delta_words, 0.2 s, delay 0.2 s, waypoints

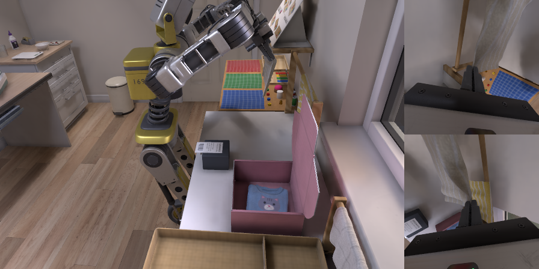R 244 393 1123, 57 82 -7, 81 -58 -9, 2. L 270 393 1333, 64 77 -7, -76 64 10, 2. Base. Camera 810, -3 55 83, 100 6 0

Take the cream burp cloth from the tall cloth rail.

R right 10 down 50 near 10 tipaway 0 close 2 L right 10 down 50 near 10 tipnear 1 tipright 3 close 2 B500500501
